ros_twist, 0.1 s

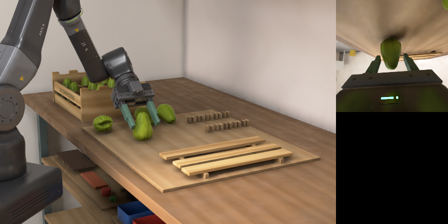R 326 -292 62, -49 -62 -62, 79 -62 0, 65. Camera -1004 -939 505, 88 38 -27, 40 -92 1

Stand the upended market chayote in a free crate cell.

twist: {linear: {x: -0.005, y: 0.010, z: 0.018}, angular: {x: 0.92, y: -0.91, z: -0.69}}
gripper: {position: 0.065}
